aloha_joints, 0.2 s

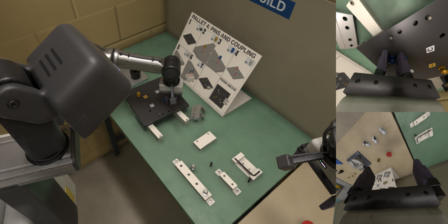R joints 107 12 -93 62 -76 99 -129, 624 -55 345, 0 0 -100, 0 100 0, 94. L joints 57 75 -68 95 81 -81 86, 465 513 63, 0 0 -100, -92 39 0, 23. Torso joints 376. Base. Camera 258 -191 847, 17 62 -77, 96 -27 0
[0.990, 1.305, -1.184, 1.650, 1.413, -1.408, 1.499, 0.25, 1.870, 0.214, -1.619, 1.084, -1.318, 1.721, -2.259, 1.00, 0.376, 0.000, 0.000, 0.000]

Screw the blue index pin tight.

[0.967, 1.303, -1.155, 1.651, 1.407, -1.414, 1.978, 0.25, 1.870, 0.214, -1.620, 1.084, -1.318, 1.721, -2.259, 1.00, 0.376, 0.000, 0.000, 0.000]
